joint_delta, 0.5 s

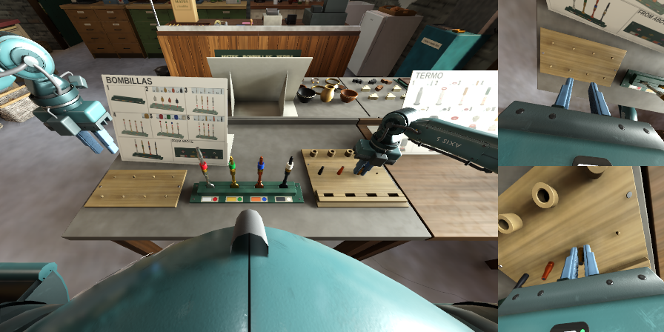R joints 74 63 -88 86 -96 78 -141, 476 -397 24, -1 0 -100, -26 -97 0, 12. L joints 108 73 -102 105 -83 94 -148, 421 377 190, 0 0 -100, 1 -100 0, 30. Torso joints 368. Base. Head 0 50. Camera 106 0 491, 64 0 -77, 0 -100 0

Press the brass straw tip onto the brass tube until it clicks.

R582500546605529625567488 B500500500
